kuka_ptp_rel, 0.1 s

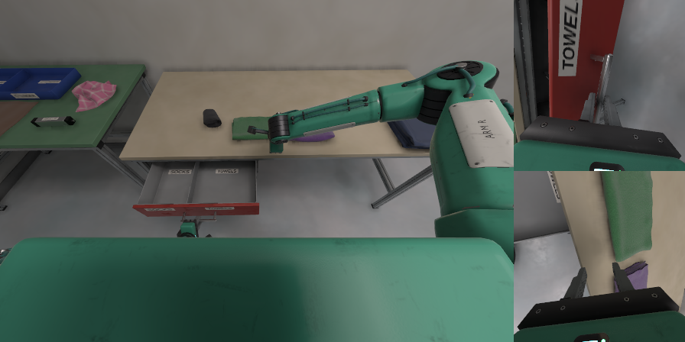R joints 92 24 -117 104 52 -63 6, 621 -70 870, 49 0 -87, 87 0 49, 49. L joints 13 58 -86 119 -38 -65 16, 347 261 665, 76 -1 -65, -65 -1 -76, 17. Torso joints 650. Base. Head 0 57. Camera 125 1 1427, 54 0 -84, 0 -100 0

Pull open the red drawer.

L: PTP_REL {A1 -0.31, A2 0.02, A3 -0.08, A4 0.04, A5 -0.39, A6 -0.14, A7 0.18}
L: GRIP(8.7)
